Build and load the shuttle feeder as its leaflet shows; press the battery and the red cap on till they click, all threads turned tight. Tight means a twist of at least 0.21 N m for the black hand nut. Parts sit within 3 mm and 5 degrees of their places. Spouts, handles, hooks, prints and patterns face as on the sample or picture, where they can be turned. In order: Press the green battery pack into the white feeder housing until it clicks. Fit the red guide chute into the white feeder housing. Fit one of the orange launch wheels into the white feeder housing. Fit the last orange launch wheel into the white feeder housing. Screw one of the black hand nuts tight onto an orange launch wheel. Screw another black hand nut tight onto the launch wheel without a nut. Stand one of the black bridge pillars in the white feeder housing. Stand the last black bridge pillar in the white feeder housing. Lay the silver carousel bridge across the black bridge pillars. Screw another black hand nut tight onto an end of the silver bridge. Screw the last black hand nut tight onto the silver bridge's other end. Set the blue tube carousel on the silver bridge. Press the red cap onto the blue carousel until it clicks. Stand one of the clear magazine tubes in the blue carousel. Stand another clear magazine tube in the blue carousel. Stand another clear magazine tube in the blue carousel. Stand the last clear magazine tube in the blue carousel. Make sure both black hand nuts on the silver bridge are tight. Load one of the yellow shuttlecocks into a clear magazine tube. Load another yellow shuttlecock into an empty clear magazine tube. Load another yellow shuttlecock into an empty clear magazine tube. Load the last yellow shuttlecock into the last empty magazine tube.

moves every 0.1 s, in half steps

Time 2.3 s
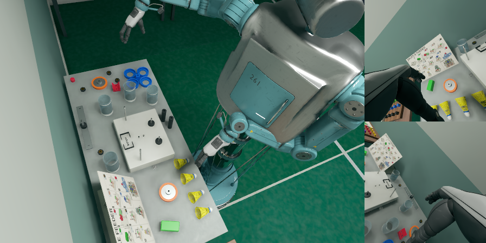C559 R465720501500600500428500431096t515488623i521606624m504606625e550673511 L558752361500600500572500569096t515512623i521394624m504394625e647710358

hold
R499500498
R499502490498498501500
R496502476496494499500
R491502458493490498500
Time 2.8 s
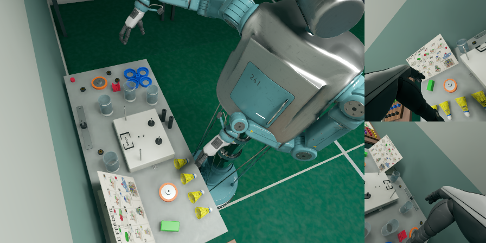C559 R464720498500600498429499429096t515488623i521606624m504606625e549673510 L558752361500600500572500569096t515512623i521394624m504394625e647710358

R486502443491488499500
R484502427489484500500e474516482
R485498412487480498500e468520475
R485492399485476499500e463518473
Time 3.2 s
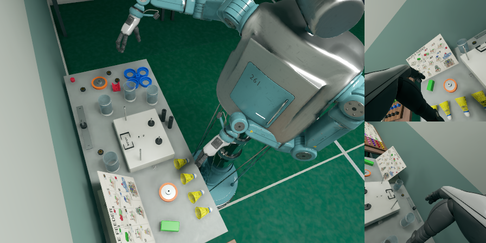C559 R461720483502600491438494422096t515488623i521606624m504606625e543676507 L558752361500600500572500569096t515512623i521394624m504394625e647710358

R486486390483474500500e458514471
R487480381483470500500e452512468
R490472376484466502500e449510463
R495462372484464504500e445506460
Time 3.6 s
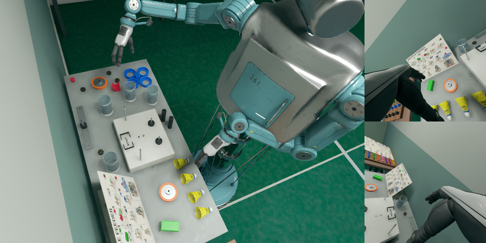C559 R459716457505598480457484411096t515488623i521606624m504606625e533679500 L558752361500600500572500569096t515512623i521394624m504394625e647710358

R501452372484462504500e443500459
R507444376486460503500e440494458
R511438381489458504500
R516432390490458508500
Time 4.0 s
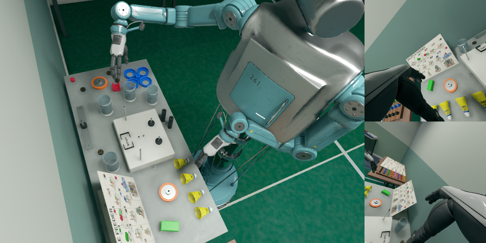C559 R460704430510596473485475404096t515488623i521606624m504606625e520677491 L558752361500600500572500569096t515512623i521394624m504394625e647710358

R522428401493458509500
R528426413494458508500e446468462
R529426426497460510500e450460467
R530430440501462510500e455456469
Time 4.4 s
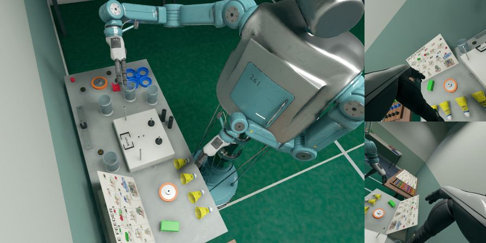C559 R466688410512596474517472406096t515488623i521606624m504606625e509671482 L558752361500600500572500569096t515512623i521394624m504394625e647710358

R532432452504464511500e459452474
R532434465504466511500e465450479
R530438477506470511500e471450483
R528442488508474510500e474448488
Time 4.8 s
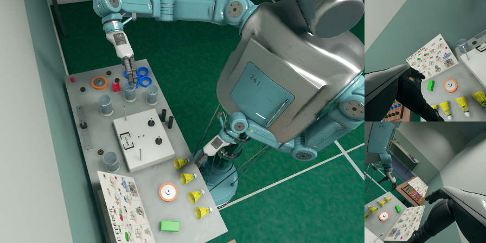C559 R472674403509598481543478412096t515488623i521606624m504606625e501660477 L558752361500600500572500569096t515512623i521394624m504394625e647710358

R525448498507476508500e478448493
R522452503509478507500e483450495
R520458508509480507500e489456498
R517462513509484507500e492458501
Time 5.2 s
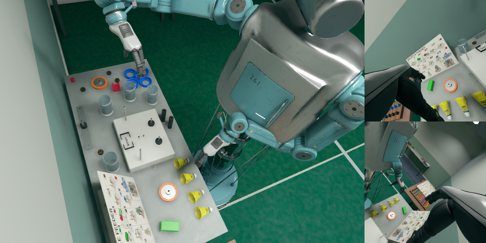C559 R477664403505599489558488420096t515488623i521606624m504606625e497649476 L558752361500600500572500569096t515512623i521394624m504394625e647710358

R514466516508486506500e496460506
R513468519508488506500e498466507
R511472519508490504500e498468505
R511478517508492504500e501472508
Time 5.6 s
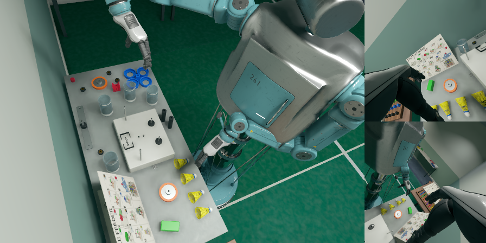C559 R480657407502600495566495425096t515488623i521606624m504606625e496641477 L558752361500600500572500569096t515512623i521394624m504394625e647710358

R508482516505494502500e503480509
R507484514504496501500e503484508
R505488513504496501500e503486508
R503492509
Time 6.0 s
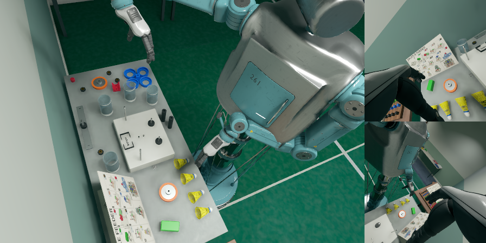C559 R482654411500600499569499427096t515488623i521606624m504606625e497637479 L558752361500600500572500569096t515512623i521394624m504394625e647710358

R502494506503498501500
hold
hold
R500500500 L509490490500506500500t500498501i500502501m500502500
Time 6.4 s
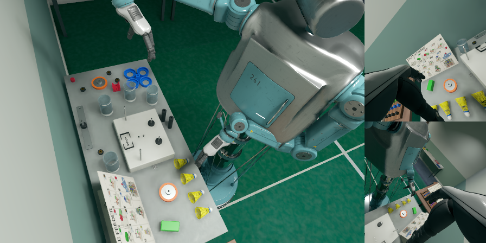C559 R482653412500600500569500428096t515488623i521606624m504606625e497637479 L558752361500600500572500569096t515512623i521394624m504394625e647710358

L519478481500514500500t500493501i500507501m500508500
L531464468500524500500t500489501i500511501m500512500
L540452458500532500500t500488500i500513500m500512500
L547444453500538500500t500488500i500511500m500512500
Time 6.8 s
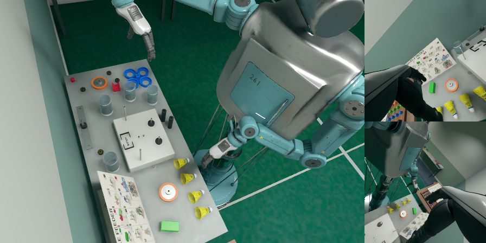C559 R482653412500600500569500428096t515488623i521606624m504606625e497637479 L564745354500600500583500556080t515501624i521406626m504405625e655709348

L548442451500538500500i500506500m500507500
L548442451500538500500t500484500i500510500m500506500e549462406
L546444451502538499500t500497500i500501500m500502500
L548444449501538497500t500494500i500504500m500503500
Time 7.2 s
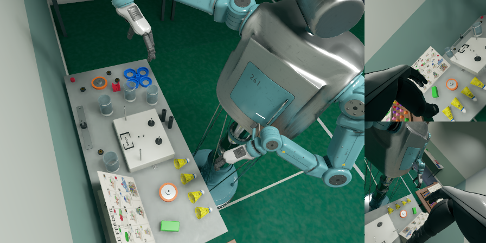C559 R482653412500600500569500428096t515488623i521606624m504606625e497637479 L575732344500600500595500530058t515488624i521416626m504413625e666701329

L548442451500538500500t501475496i500517498m500511499
L548442451500538500500t500501500i500501500m500502500
L548444451502538499500m499500500
L548444451502536499500m500497500
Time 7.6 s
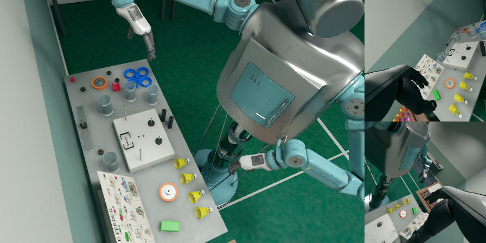C559 R482653412500600500569500428096t515488623i521606624m504606625e497637479 L585720333499600499600501501050t516483624i521420626m504418625e678683311

L548444451501536497500i500497500m500499500
L549444453501538497500
L549444453502538499500
L548444451502538499500
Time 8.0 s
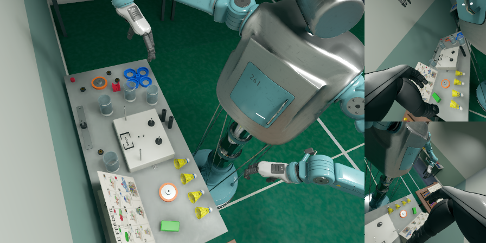C559 R482653412500600500569500428096t515488623i521606624m504606625e497637479 L596707322500600499596500474057t515489624i521417626m504417625e689658301

L548444451502538499500
L548444451502538499500
L548442451500538500500
L549442453500538500500
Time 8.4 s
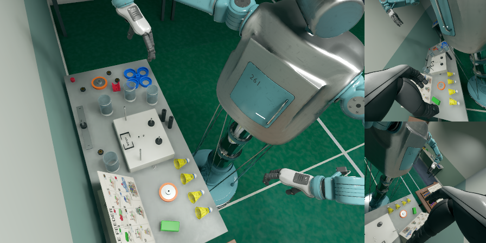C559 R482653412500600500569500428096t515488623i521606624m504606625e497637479 L605697313500600500587500451057t515489624i521417626m504417625e696637301

L549442453502540499500
L549442453502540499500
L549444453502540499500
L547446453500538500500
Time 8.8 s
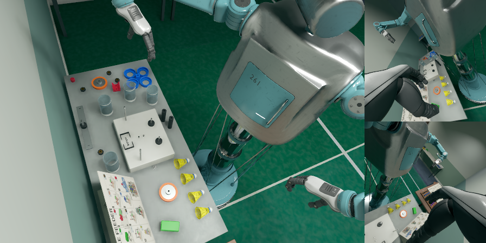C559 R482653412500600500569500428096t515488623i521606624m504606625e497637479 L617682301499600500567500426057t515489624i521417626m504417625e697629303

L544450457499536498500
L537460466501528497500
L525474476501520497500
L513488489
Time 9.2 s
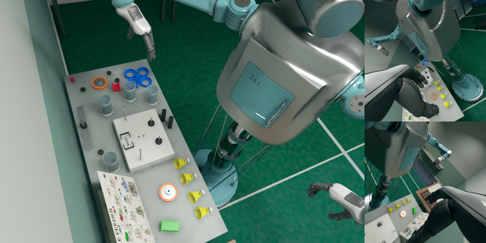C559 R482653412500600500569500428096t515488623i521606624m504606625e497637479 L624673293499600500550501413057t515489624i521417626m504417625e696634301

L506498498499504498500
hold
hold
hold
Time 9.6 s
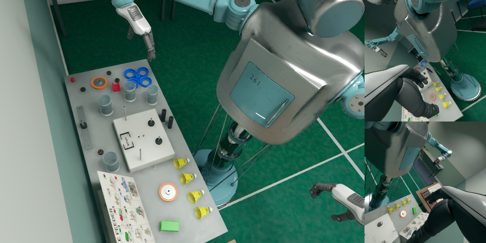C559 R482653412500600500569500428096t515488623i521606624m504606625e497637479 L625672293500600500548500412057t515489624i521417626m504417625e695635301

hold
B500497497
B498488490
B496475479
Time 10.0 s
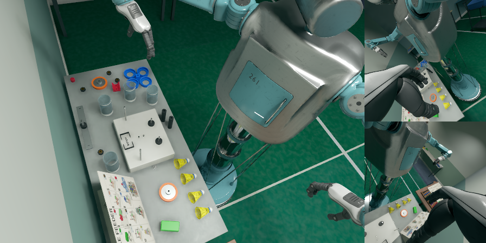C559 R481652416500600501568501427096t515488623i521606624m504606625e496637482 L621673294499600500546501411057t515489624i521417626m504417625e693635302

B494462469
L491496512 B493452460
B491445455
B490442451
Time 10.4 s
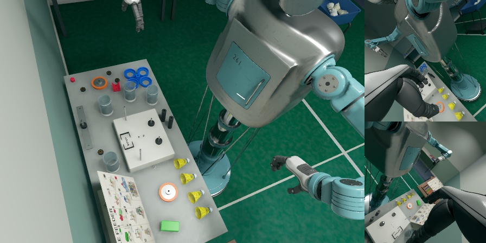C559 R469653453500600500558500418096t515488623i521606624m504606625e494637512 L593673314500600500535500406057t515489624i521417626m504417625e668635310

B490441450
B491444452
B492449457
B493457464
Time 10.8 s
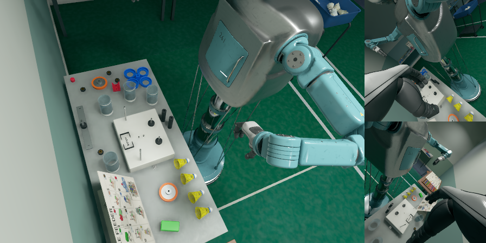C559 R464653494500600500545500411096t515488623i521606624m504606625e497637550 L566672339500600500521500402057t515489624i521417626m504417625e639635324

B495467473
B497480483
B499492493
hold
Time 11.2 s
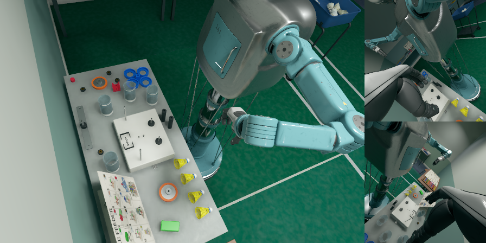C559 R464653507500600500541500409096t515488623i521606624m504606625e500637565 L559672348500600500516500401057t515489624i521417626m504417625e628635331

hold
hold
hold
hold
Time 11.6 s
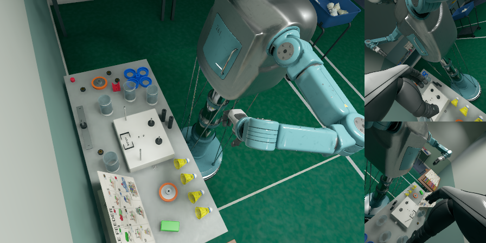C559 R464653506500600500542500409096t515488623i521606624m504606625e500637564 L560673346500600500517500401057t515489624i521417626m504417625e629635331

hold
hold
hold
R500506500e499512498 L500506500
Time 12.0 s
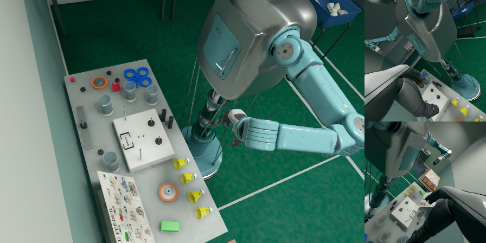C559 R464653506500600500542500409096t515488623i521606624m504606625e500637564 L560673346500600500517500401057t515489624i521417626m504417625e628635331

R499516503e497524497 L499514503e500514500
R500526500e496536495 L500524500e500526500
R499534498e496546495 L500534500e500534500
R499542498e496554495 L500544500e500538500
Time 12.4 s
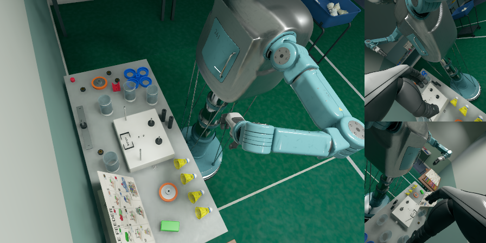C559 R464658506500600500542500409096t515488623i521606624m504606625e499644563 L559678346500600500517500401057t515489624i521417626m504417625e628640331

R500550500e499556498 L500552500e503536501
R501554502e499554498 L500552500e503536501
R500548500e497552499 L500546500e500538500
R500544500e497550497 L500544500e500538500
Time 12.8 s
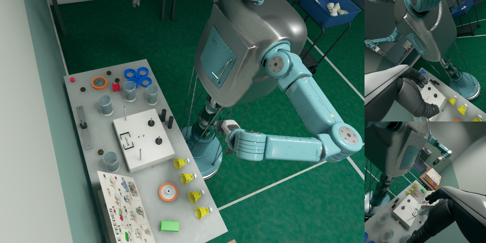C559 R464670506500600500542500409096t515488623i521606624m504606625e499656563 L559690346500600500517500401057t515489624i521417626m504417625e629648331

R500544500e497550497 L500544500e500536500
R500540500e497546497 L500540500e500536500
R500540500e497546497 L500540500e500534500
R500540500e497546497 L500540500e500532500
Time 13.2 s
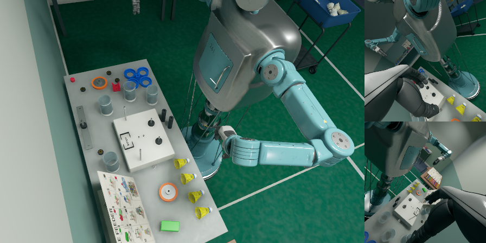C559 R464679506500600500542500409096t515488623i521606624m504606625e498666562 L559699346500600500517500401057t515489624i521417626m504417625e629656331

R500538500e497544497 L500538500e500530500
R500536500e497540497 L500536500e500530500
R500534500e497538497 L500534500e500528500
R500530500e497534499 L500530500e500524500
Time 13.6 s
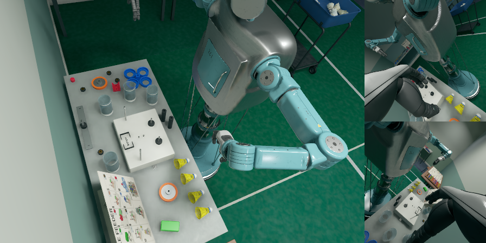C559 R464687506500600500542500409096t515488623i521606624m504606625e498675562 L559707346500600500517500401057t515489624i521417626m504417625e629663331

R500532500e497534499 L500532500e500524500
R500534500e497536499 L500534500e500524500
R500532500e495536498 L500530500e500524500
R500536500e495540498 L500536500e500528500
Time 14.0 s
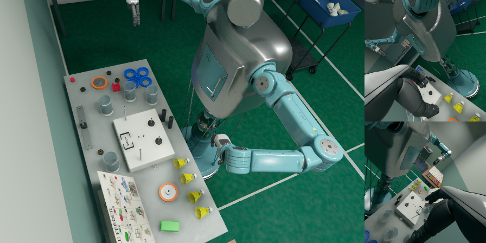C559 R464693506500600500542500409096t515488623i521606624m504606625e497683562 L559713346500600500517500401057t515489624i521417626m504417625e629668331

R500538500e495544498 L500538500e500530500
R500540500e495546498 L499540498e500530500
R500542500e495548498 L500542500e500532500
R500542500e495548498 L500542500e500532500
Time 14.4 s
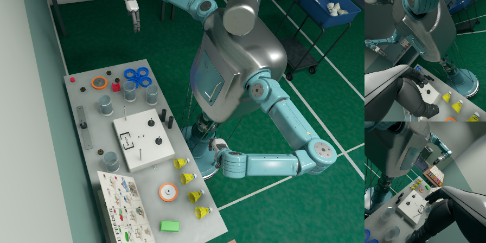C559 R464703506500600500542500409096t515488623i521606624m504606625e496693561 L559723346500600500517500401057t515489624i521417626m504417625e629674331

R500536500e492546494 L500534500e501532502
R500524500e491542493 L500524500e501530502
R500514500e491528493 L501516502e500520500
Re496512495 Le500508500
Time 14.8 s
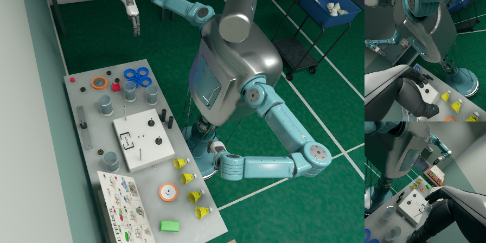C559 R463708506500600500542500409096t515488623i521606624m504606625e495702560 L559728346500600500517500401057t515489624i521417626m504417625e629680331

L502500499
hold
L500502500
hold
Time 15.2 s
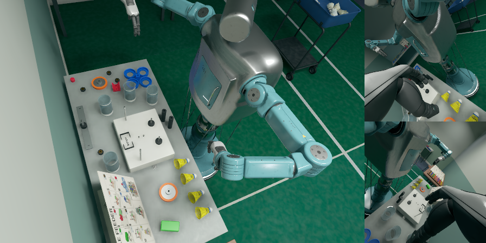C559 R464708506500600500542500409096t515488623i521606624m504606625e495702560 L560728346500600500517500401057t515489624i521417626m504417625e629680331

L500504500
R502508499e499510498 L500508500e500510500
R500518500e497524497 L500518500e497518499
R500528500e494534496 L497528499e497526499
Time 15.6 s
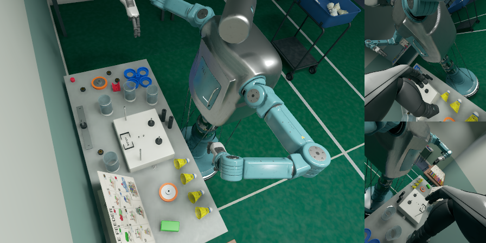C559 R464710506500600500542500409096t515488623i521606624m504606625e494704560 L560730346500600500517500401057t515489624i521417626m504417625e629682331

R497538499e495542498 L497538499e498530501
R497546499e496548499 L500546500e498534501
R500554500e499552503 L500554500e498536501
R500552500e499550503 L500550500e498534501
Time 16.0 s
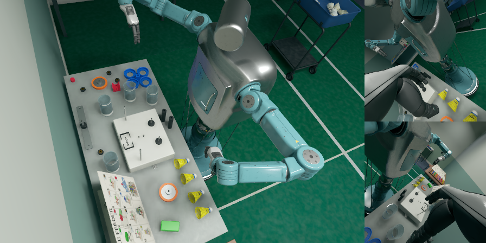C559 R463720506500600500542500409096t515488623i521606624m504606625e494714560 L559740346500600500517500401057t515489624i521417626m504417625e629689331

R500548500e498546501 L500548500e498532501
R500538500e496540499 L500538500e498528501
R500538500e496538501 L500536500e496528501
R500542500e496540501 L500540500e496532501
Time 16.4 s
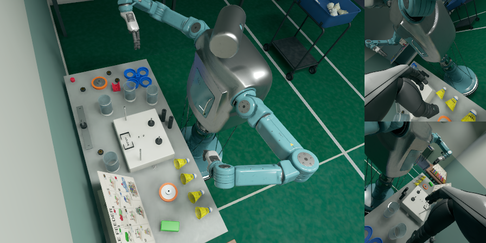C559 R463730506500600500542500409096t515488623i521606624m504606625e493724560 L559750346500600500517500401057t515489624i521417626m504417625e629696332

R500542500501500497500e496540501 L500542500e496532501
R500538500e494538500 L500538500e496530501
R498540501e496540501 L500540500e496530501
R498536501e496538501 L500538500501500497500e496528501
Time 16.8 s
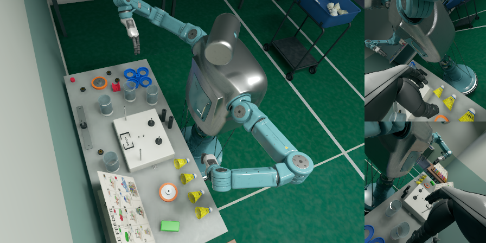C559 R463739506501600501542500409096t515488623i521606624m504606625e492733561 L559759346500600500517500401057t515489624i521417626m504417625e628702332

R500538500e497538503 L500538500e496530501
R500542500e497542503 L500540500500500500500e499532503
R500542500e497542503 L500542500e499532503
R500540500e498540505 L500540500e499532503
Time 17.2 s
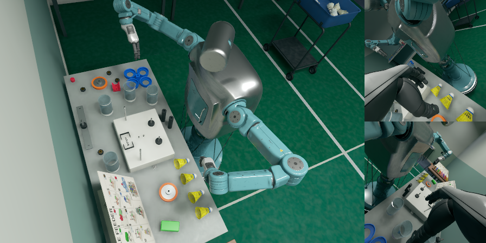C559 R463747506501600501542500409096t515488623i521606624m504606625e492741561 L559767346500600500517500401057t515489624i521417626m504417625e628709333

R500542500e498540505 L500542500e497534503
R500542500e497544503 L500542500e497534503
R500540500e497542503 L500542500e499534503
R502538499e499540504 L502538499e499534504
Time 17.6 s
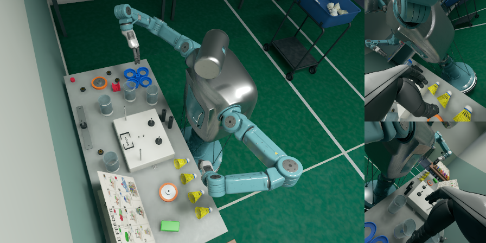C559 R463756506501600501542500409096t515488623i521606624m504606625e491750562 L559776346500600500517500401057t515489624i521417626m504417625e628716333

R502538499e498540505 L500538500e499534504
R500534500500500500500e494540502 L500534500e500534506
R501524502e494534500 L500524500e503530508
R503512501e498520501 L503512501e504522505
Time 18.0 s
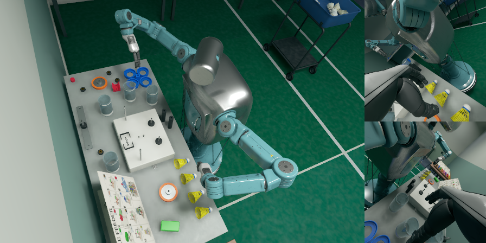C559 R463763506501600501542500409096t515488623i521606624m504606625e490758563 L559782346500600500517500401057t515489624i521417626m504417625e627724335

Re500508500 Le504510501
R500500500499500503500
R500502500 L500502500500500500500
hold
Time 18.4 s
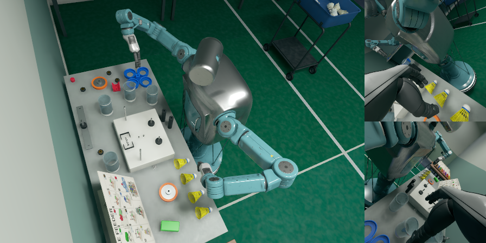C559 R464763506499600500542500409096t515488623i521606624m504606625e490759563 L560782346500600500517500401057t515489624i521417626m504417625e628725335

hold
L491514486500502500500
L478526468500504500500
L464540447500506500500
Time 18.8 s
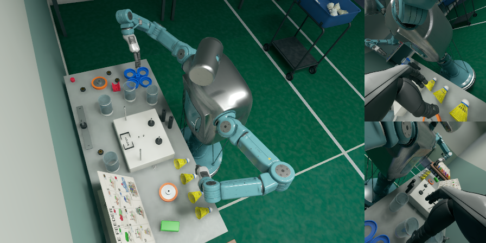C559 R464763506499600500542500409096t515488623i521606624m504606625e490759563 L556786342500600500515500401058t515489624i521417626m504417625e625727332

L456550431500508500500
L449556423498508501500
L448558419498508501500
L447558417498510501500
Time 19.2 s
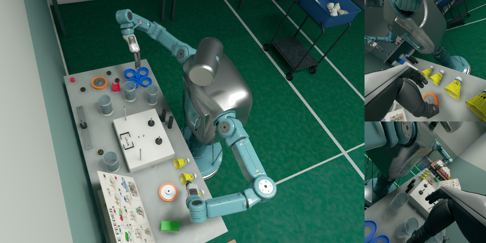C559 R464763506499600500542500409096t515488623i521606624m504606625e490759563 L546798325500600501509501400058t515489624i521417626m504417625e612744323

L447558417498510501500
L445558418498508501500
L446560420498508501500
L449564423497510499500
